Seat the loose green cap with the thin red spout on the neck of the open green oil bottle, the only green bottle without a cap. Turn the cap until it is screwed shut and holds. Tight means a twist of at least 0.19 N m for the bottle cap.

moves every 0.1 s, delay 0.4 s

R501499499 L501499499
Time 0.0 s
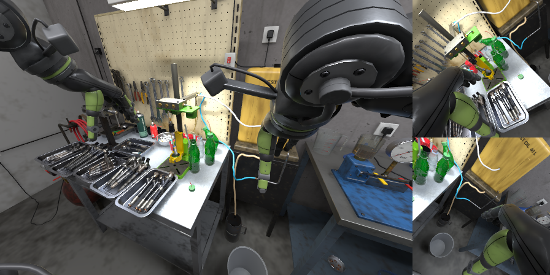C528 R528546307499600500538500592096t515488623i521606624m504606625r487607622l472604602e591509259 L441533331501600500461500408096t515512623i521394624m504394625r487393622l472396602e379527274

hold
Li501500500r500511501l500502501
Li502500500m501500500r500542494l502524507
Lm502500500r502564467l506554496
Lr503552448l507561468
Li501500500r502524456l504538454
Ll502512463
Lr500500495l500500483
Lt500499500i500501500m500501500r500499495l501500494
L500510496t500488501i500515501m500512500
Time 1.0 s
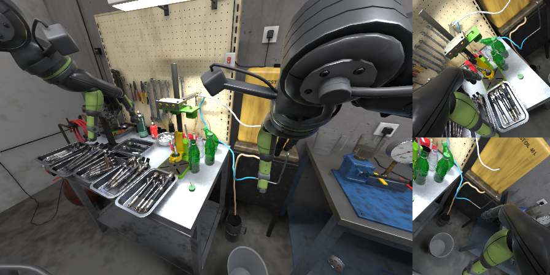C528 R528546307499600500538500592096t515488623i521606624m504606625r487607622l472604602e591509259 L441533331501600500461500408096t515512623i523394624m506394625r489457592l477449598e379527274

L497526491500501500500i500515501
L496535489500502500500t500486501i500513500m500512500r500500499
L497536489500502500500t500488500i500511500m500512500
L498534489500502500500t500487500i500512500m500512500e513574546
L499533490t500488500i500506500m500512500e519567540
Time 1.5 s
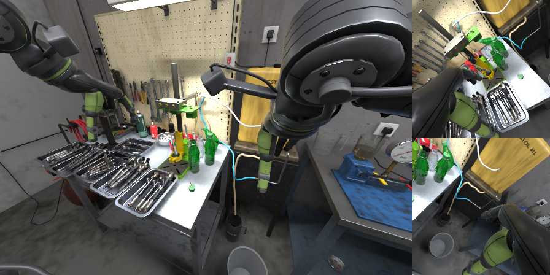C528 R528546307499600500538500592096t515488623i521606624m504606625r487607622l472604602e591509259 L441535331501600500462500408096t515509624i524399625m506397625r490460567l479461560e378529274

L498533491500501501500t500495500i500505500m500505500e512551514
L497532490500501501500t500497500i500503500m500505500e504540495
L498536490499501501500t500501500i500501500m500501500e502539487
L503544494499502501500t500492499i500504499m500505499r500500499l500500499e506545485
L510547503500502501500t500498500i500501500m500502500r500500499l500499500e509544486
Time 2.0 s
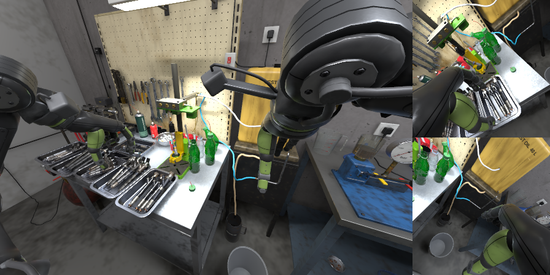C528 R528546307499600500538500592096t515488623i521606624m504606625r487607622l472604602e591509258 L439556325502600501458501409052t515487624i524420625m506419625r490460566l479461559e382569292

L520544514500503500500t500491499i500505500m500505499l500500499
L528535523500503500500t500502500i500499500m501499500r500500501l500500501
L534527530500503501500i500499500
L535519532501503501500
L531512529501503500500e497469517
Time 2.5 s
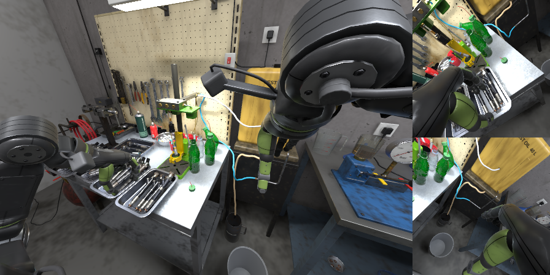C528 R528546307499600500538500592096t515488623i521606624m504606625r487607622l472604602e591509259 L440577324501600500455501411043t515482624i524424625m506423625r490460566l479461559e385588287

L527509526501502499500r500500499e508487522
L528509528501501499500e522512529
L533511533501502499500e536525535
L537514536
L538517536501502500500
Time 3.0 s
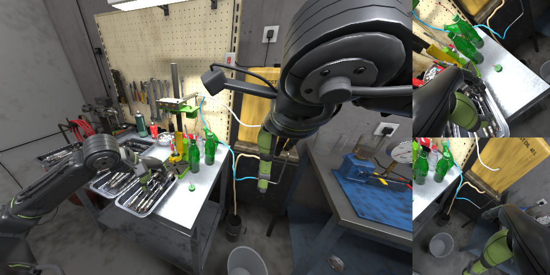C528 R528546307499600500538500592096t515488623i521606624m504606625r487607622l472604602e591509259 L456591338499600499450499413046t515484624i524423625m507422625r490460567l478461560e383580291

L534521532501502500500
L526527525
L516530517
L507526507
L501519501
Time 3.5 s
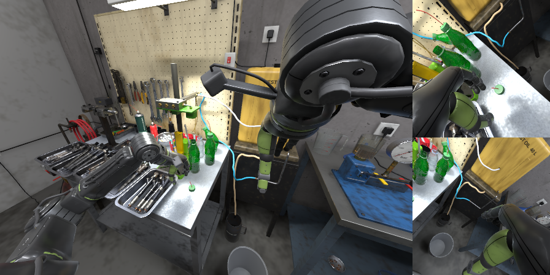C528 R528546307499600500538500592096t515488623i521606624m504606625r487607622l472604602e591509259 L474599356500600500447500415046t515484624i524423625m507422625r490460566l478461560e402590308

L499508499
L499501499500500500500
hold
hold
hold
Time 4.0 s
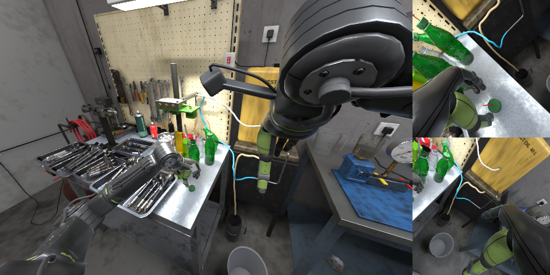C528 R528546307499600500538500592096t515488623i521606624m504606625r487607622l472604602e591509259 L482613365500600500446500416046t515484624i524423625m507422625r490460566l478461560e409597309

hold
L501497498
L501497498
hold
hold
Rt500503501i500498501m500499500r500496500l500497502 L500506499
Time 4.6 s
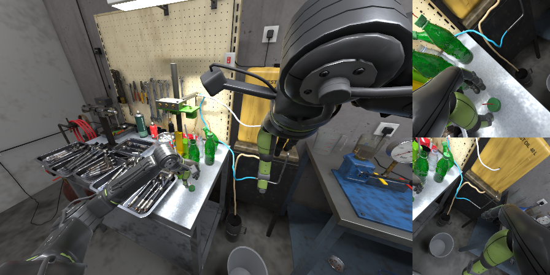C528 R528546307499600500538501592096t515488623i521606624m504606625r487607622l472604602e591509259 L482614365500600500446500416046t515484624i524423625m507422625r490460566l478461560e409597309

Rt500515503i500493502m500496500 L501513500
Rt500505502i500497501m500498500 L500516500
Rt500519503i500490502m500492500r500499500 L501515499
Rt500494499i500501500m500498500 L501513498
L501511498
L500508499
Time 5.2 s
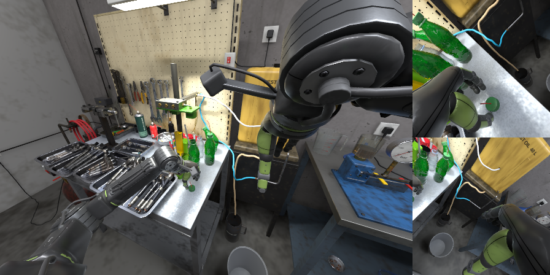C528 R528546307499600500538500592096t515492624i521603625m504605625r488603622l472602604e591509259 L482617365500600500446500416046t515484624i524423625m507422625r490460566l478461560e408598308

L500506499500501500500
L500504498
hold
Lm499501501
Lt500500501
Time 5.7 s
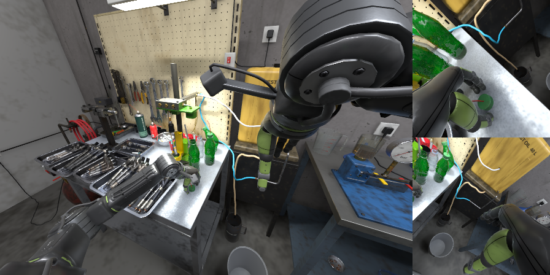C528 R528546307499600500538500592094t515493625i521602626m504601625r488603622l472601604e591509259 L482624365500600500446500416046t515484624i524423625m507422625r490460566l478461560e408600305

Li501499501
Lt500500501
hold
R501499498
Li500500499
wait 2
L500502498t500494500i500506500m500507500
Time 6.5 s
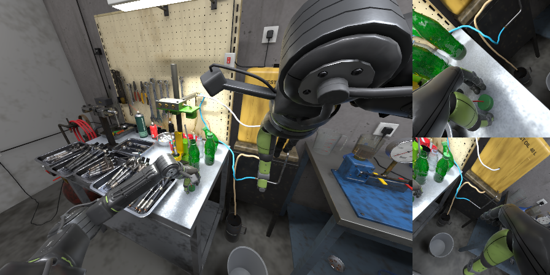C528 R528546307499600500538500592095t515492624i521602626m504601625r488603622l472601604e591509259 L482624365500600500446501416046t515484625i524423626m506423626r490460566l478461560e408600306

R500499499 L499499498500499501500t500488500i500511501m500512500
Lt500487499i500511500m500513499
Lt500493499i500505500m500501499
Lt501489497i499505498m500505498r500500499l500500499
Lt501481495i498509498m500508497r500500497l501500497
Lt502477492i498512496m500512496
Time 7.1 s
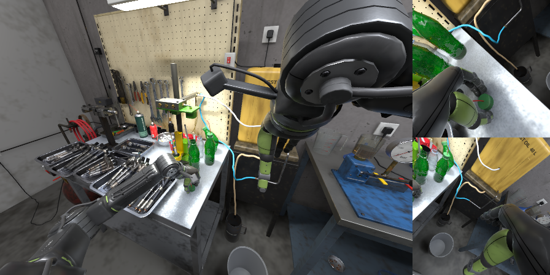C528 R528546307499600500538501592095t515492624i521602626m504601625r488603622l472601604e591509259 L482623365499600500446500416031t515477625i524430626m506431626r490460566l478461560e408600306

Lt502478493i498513497r500500497l501499497
Lt501485496i499510497m500507498r500500497l501499497
hold
Lr500500497l500500498
L501498499t502485496r500499497l500500498
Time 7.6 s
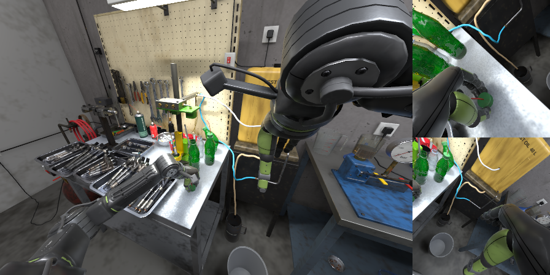C528 R528546307499600500538500592095t515492624i521602626m504601625r488603622l472601604e591509259 L482624365499600500446500416022t515471624i524433625m506435624r490460563l479461557e408600305

R500499501501500501500t500505500i500497500m500495500r500495500l500496502 L501496499500499500500
R497501512504501505500i500497500 L501485499500495500500i498509498r500499497l500499498
R494505524507503509500i500499500 L501471499500491500500
R492507533509504513500r500498500 L501461500500488500500
R491508538511505514500i500504498 L501457500500487500500r500499499l500499499
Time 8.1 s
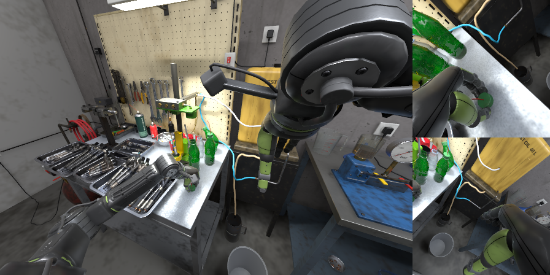C528 R528546307499600500538500592095t515492624i521602626m504601625r488602622l472601604e591509259 L482623365499600500446500416022t515472624i524433625m506436625r490459559l479460553e408600305

R491508539511505514500i500504498 L500455499500486500500
R490508538511504515500t500504501i500507498m500499500 L499455499500486500500
R489509538512504515500t500512501i500503499m500497500 L499455500500486500500r499499499e515476521
R489509539512505515500t500499500i500504498m500499500 L500455500500486500500e508465521
R489508539512505515500t500496499m500501500 L499455501500486500500e503457519
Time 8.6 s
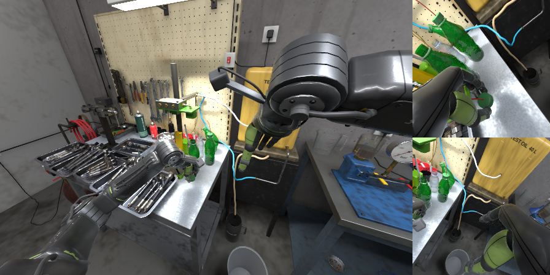C528 R523549324480597515545495589084t515497624i521595627m504597625r488597622l472597606e592515263 L482606365500600500464500407022t515472624i524433625m506436625r490458556l478459551e413597311

R489509539512505515500i500504498 L498454501500486501500t501483495i499510497r500499500e504453517
R489509539512505515500 L497454501500487501500t501485496i499509498e503454513
R488509539512505515500 L497454501500487500500e502450509
R485511537512504515500t500501500i501506498l500502499e492515510 L497455501500486500500e500444504
R482512536512504515500t500510501i500504499m500497500l500501499e483530518 L497454501501486500500e499440499
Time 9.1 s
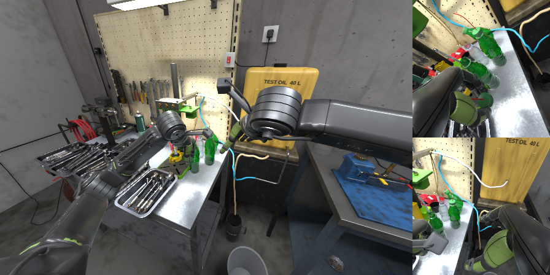C528 R516554346457582537554491584082t515498624i521595627m504596625r488597622l472597606e591525271 L481582365500600500490500400022t515472624i524433625m506436625r490457556l478458551e419581322

R479512534512505515500t500500501i500505498m499500500l501500500 L497453501501486500500e501441495
R476514532511505515500t500498500i500503498m500501500 L497454501500486500500e505444492
R475513528511505514500l500499501 L497459501500488500500e507451490
R476513525510505513500e469521513 L498463500501490500500e507459489
R480510519509504511500e473514509 L498471500501492500500e507470491
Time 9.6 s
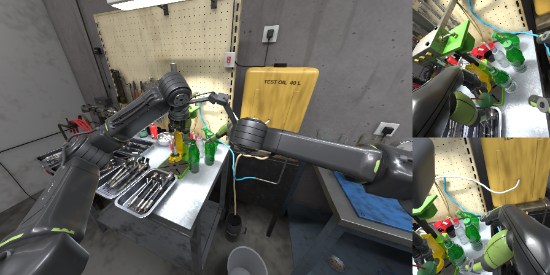C528 R507559368441558555563491577079t515502625i521596627m504595625r488597622l472598605e585538279 L478558366500600500517500401022t515472624i524433626m506436625r490457556l478458551e419552326

R486505512507502507500 L499479499501494500500e507479494
R494503505503501504500t500505501i500506499m500499500 L501490499e504490497
Rt501515501i500501500m500496500 L502496498
R501498499t501524501i500495501m500493500
Rt501521500i500491502
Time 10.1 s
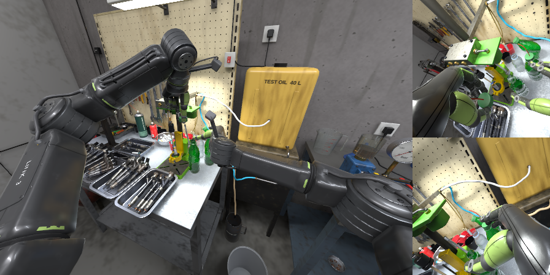C528 R494565383435533568571494571084t515497624i520595627m504597625r488597622l472597606e570552287 L476539367501600499537499407022t515472624i524433626m506436625r490457556l478458551e423527321

Rt499487499i501501498m500503500
Rt499479499
Ri500505498
R501498498i500502499 L501500498
hold
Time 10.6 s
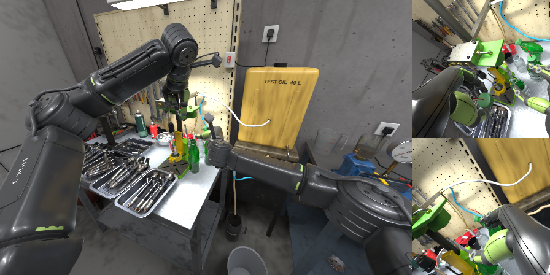C528 R493566384434531569571494570057t516520626i521592628m504590625r488597622l472597606e568554288 L477537367501600500538500407022t515472624i524433626m506436625r490457556l478458551e423524320

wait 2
R500500498 L501500498
R500505498e498508500 L501505498e501506501
R501513499e498515500 L501512499e502514500
R501520499e498521500 L500519499e502521500
R500523498e498525500 L500523498e501524501
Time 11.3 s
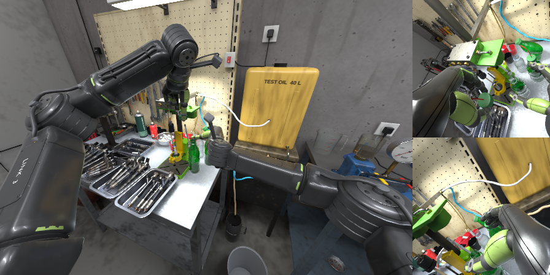C528 R493565384434531569571494570084t515497625i521596625m504596625r488597622l472597606e568554288 L477538367501600500538500407022t515472624i524433626m506436625r490457556l478458551e423525320

R500525498e499526500 L501526498e499525501
R501524499e499525500 L501524499e500524501
R501522499e499524500 L501522499e501523501
R501520498e499522500 L501520498e501522501
R501519498e499521500 L501519498e501521501
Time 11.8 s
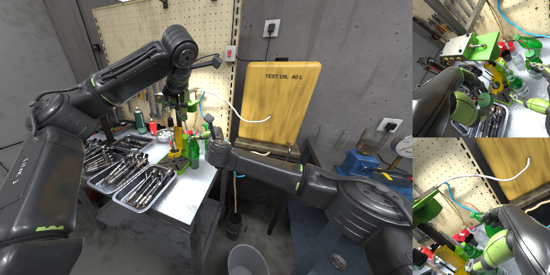C528 R493566384435531569571494570084t515497625i521596625m504596625r488597622l472597606e568555288 L477538367500600500538500407022t515472624i524433626m506436625r490457556l478458551e423525320

R501518499e498520500 L500518498e501520500
R501519499e498521500 L500520498e501521500
R500521498e498522500 L501521499e501522500
R500519498e499521500 L501519499e502521500
R501512499e498516500 L501512498e503517500
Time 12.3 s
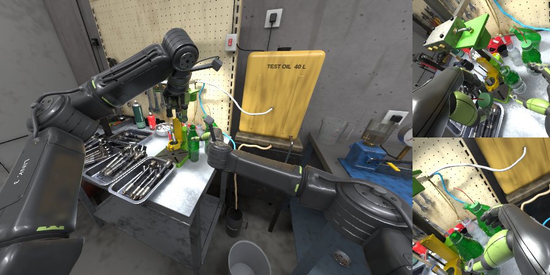C528 R493567384434531569571494570084t515497625i521596625m504596625r488597622l472597606e568556288 L477540367500600500538500407022t515472624i524433626m506436625r490457556l478458551e423526320

R501504499e499508500 L500504498
hold
hold
hold
hold
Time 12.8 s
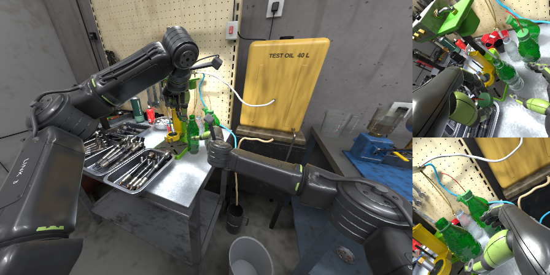C528 R493566384434531569571494570084t515497625i521596625m504596625r488597622l472597606e568554288 L477538367500600500538500407022t515472624i524433626m506436625r490457556l478458551e423525320

R491507505t500502500i500496500m500496500r500497500l500497501 Lt502485496i499509497m500508497
R482514512t500504500i500495500m500495500r500495500l500496502e473504505
R478515517501501500500i500495500m500495500r500495500l500497501e464503505
R480511518t500503500i500495500m500495500r500495500l501493502e465504502
R486508512t500503500i500495500m500495500r500495500l501491502
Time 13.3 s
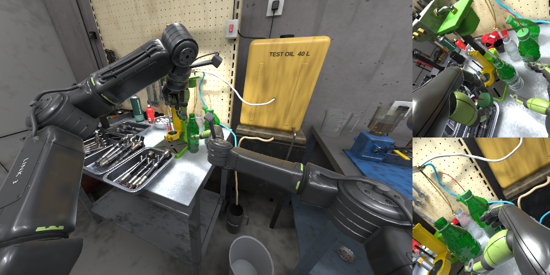C528 R493565384434531569571494570084t515497625i521596625m504596625r488597622l472597606e568554288 L477538367501600500538500407022t515472624i524433626m506436625r490457556l478458551e424524320

R493503506t500503500i500495500m500495500r500495500l500491501
R498500502500500500500t500503500i500495500m500495500r500495500l500494500 L502499498
Rt500503500i500495500m500495500r500495500l500496500
Rt500503500i500495500m500495500r500495500l500495500
Rt500503500i500495500m500495500r500495500l500495500
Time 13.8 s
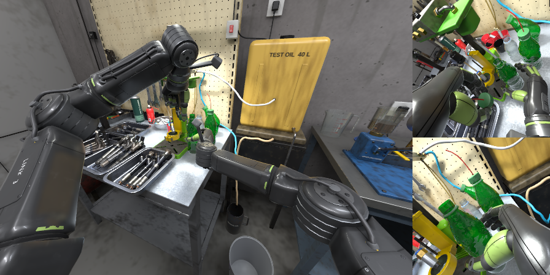C528 R483573392435531569571494570072t515502625i521588625m504588625r488590622l473588609e552557290 L477538367501600500538500407022t516472624i524434625m506436625r490457556l478458551e424525320

Rt500504500i500495500m500495500r500495500l500495500
Ri500499500m500495500r500495500l500495500
Rt500500499m500499500r500494500l500499500
Rt501513499i500493499m500497499
Rt501528497i500486498m500494498
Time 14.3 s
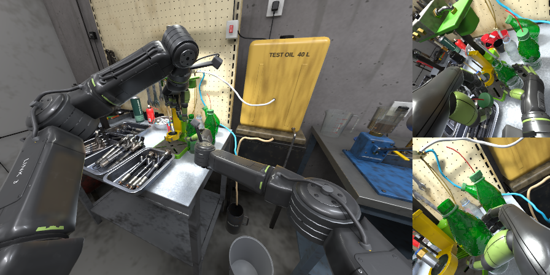C528 R482573393435531569571494570059t515507625i521581625m504580625r488581622l473578609e551557290 L477538367501600500538500407022t516472624i524434625m506436625r490457556l478458551e423525320

Rt502537494i499481497m500490498
Rm500490498r500495499
Rt502535492i499477496m500486497r500494499l500497500
R501499499m501485497r500494499l500496500
Rr500494499
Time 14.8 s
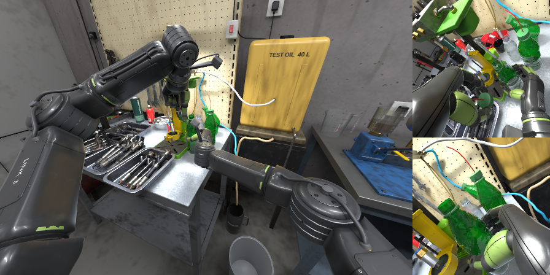C528 R482573393435531569571494570055t515510624i521579625m504579625r488575622l472576609e551557290 L477538367501600500538500407022t516472624i524434625m506436625r490457556l478458551e423525320

R501498498m501487497 L501499499500499500500
R502495495 L503498500499494499500e506494499
R503492492 L506497501498489498500e511488497
R505493487 L508497502497486498500e515485496
R507496483 L508497503497484497500e517484496
